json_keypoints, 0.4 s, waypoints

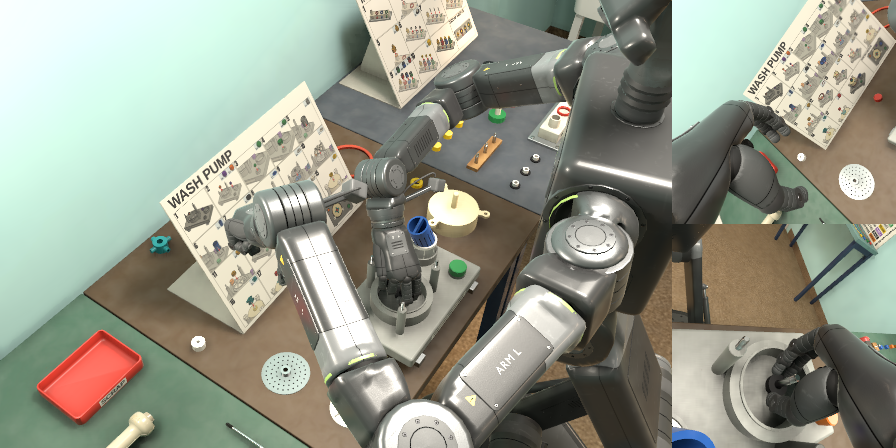R 269 46 892, 0 0 -100, -61 79 0, 19, tips 16 28 125, 24 62 125, 6 62 125, -10 43 56, -22 42 51. L 423 252 1142, 0 0 -100, -77 64 0, 62, tips 15 -8 124, 24 -85 125, 6 -86 125, -10 -40 66, -21 -39 59. Base. Camera 100 855 1927, 24 -65 -72, -94 -35 1
{"right": {"points": [269.1, 45.7, 1012.0, 280.7, 30.3, 891.9, 256.9, 61.1, 892.0], "thumb": [15.9, 28.0, 124.7], "index": [24.0, 62.2, 125.1], "middle": [6.1, 61.7, 124.8], "ring": [-9.9, 43.0, 56.1], "little": [-21.7, 41.7, 50.7]}, "left": {"points": [422.9, 252.5, 1261.8, 391.7, 278.4, 1141.6, 455.1, 225.8, 1142.0], "thumb": [15.0, -8.2, 124.4], "index": [24.1, -85.4, 125.3], "middle": [6.2, -85.8, 124.9], "ring": [-9.6, -40.3, 66.0], "little": [-21.0, -39.3, 59.3]}, "base": [0.0, 0.0, 0.000]}

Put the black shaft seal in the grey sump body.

{"right": {"points": [269.5, 45.6, 995.6, 276.7, 36.0, 875.6, 261.9, 55.1, 875.7], "thumb": [16.7, 39.8, 121.7], "index": [22.8, 55.2, 122.9], "middle": [6.0, 58.4, 123.5], "ring": [-10.0, 43.2, 56.1], "little": [-21.3, 41.7, 50.7]}, "left": {"points": [422.9, 252.6, 1261.8, 391.5, 278.6, 1141.5, 455.3, 225.8, 1142.0], "thumb": [15.0, -7.9, 124.4], "index": [24.1, -85.6, 125.3], "middle": [6.2, -86.0, 124.9], "ring": [-9.6, -40.3, 66.1], "little": [-20.8, -39.3, 59.4]}, "base": [-0.1, 0.0, 0.000]}
